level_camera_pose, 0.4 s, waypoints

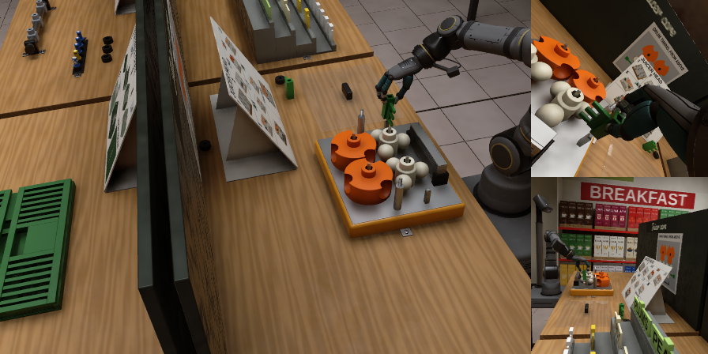R 252 794 1141, -27 96 -5, -94 -28 -18, 17, tips 13 23 104, 18 53 105, 3 52 105. Base. Camera 949, -5 67 74, 100 8 0
R563699535473596495406472482017t500500500i500500500m500500500 B500500500

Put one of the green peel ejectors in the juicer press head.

R563700536475597496405475481002t501512497i500494498m500495498
